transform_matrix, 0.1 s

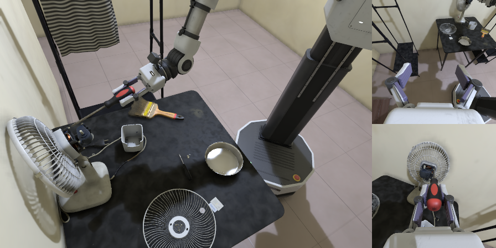R 646 -730 1052, 81 -54 -21, -48 -83 29, 25. L 546 273 1194, 51 -69 -51, -81 -58 -2, 96. Camera 1068 -445 1533, -63 -12 -77, -30 95 10
right matrix: 0.334 -0.477 0.813 0.646 0.138 -0.829 -0.543 -0.730 0.932 0.293 -0.211 1.052; gripper: 0.025
left matrix: 0.285 -0.811 0.511 0.546 -0.426 -0.585 -0.690 0.273 0.859 -0.020 -0.512 1.194; gripper: 0.096

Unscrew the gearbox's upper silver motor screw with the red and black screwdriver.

right matrix: 0.335 -0.476 0.813 0.649 0.138 -0.829 -0.543 -0.730 0.932 0.294 -0.212 1.051; gripper: 0.001
left matrix: 0.285 -0.811 0.511 0.546 -0.425 -0.585 -0.691 0.273 0.859 -0.021 -0.511 1.194
